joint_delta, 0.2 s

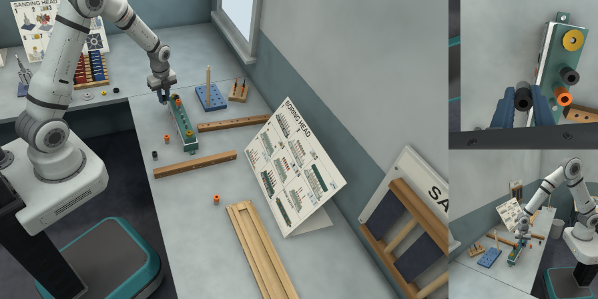R joints -7 32 112 0 36 109, 547 60 138, 0 0 -100, 98 -21 0, 20. Torso joints 552. Base. Camera -95 -858 1019, 51 45 -73, 69 -72 4

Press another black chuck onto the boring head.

R542497471500533548480 B500500500
